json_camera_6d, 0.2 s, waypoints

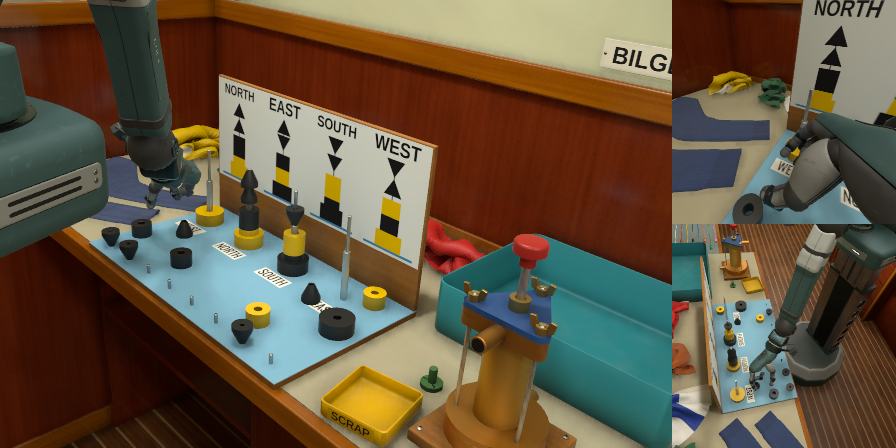R -321 -47 1266, -49 56 67, 66 -27 71, 29, tips 15 16 124, 15 77 125, 6 43 75. Camera 1400, 6 -91 -41
{"arm": {"position": [-0.321, -0.047, 1.266], "rotation": [-0.578, -0.781, 0.237, 0.655, -0.271, 0.705], "gripper": 0.029, "thumb": [0.015, 0.016, 0.124], "index": [0.015, 0.077, 0.125], "middle": [0.006, 0.043, 0.075]}}

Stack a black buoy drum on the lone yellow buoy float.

{"arm": {"position": [-0.355, -0.031, 1.263], "rotation": [-0.605, -0.769, 0.206, 0.615, -0.287, 0.735], "gripper": 0.029, "thumb": [0.015, 0.016, 0.124], "index": [0.015, 0.077, 0.125], "middle": [0.006, 0.043, 0.075]}}
